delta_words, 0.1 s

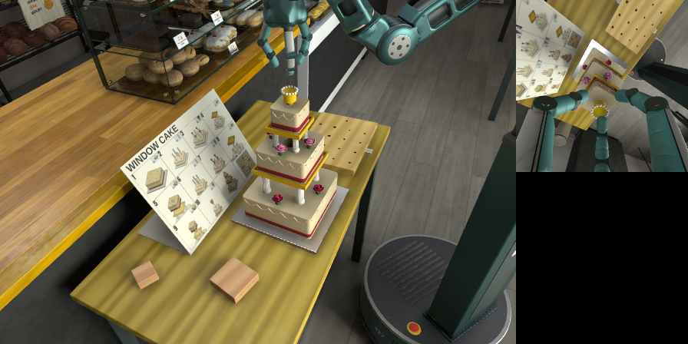R 42 376 819, 3 100 0, 90 -3 -43, 47, tips 0 -32 152, 27 16 152, -28 16 152. Base. Camera 782, -5 65 76, 100 7 0

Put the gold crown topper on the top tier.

R right 2 away 49 ccw 1 tipleft 1 open 1t500500500i500500500m500500500
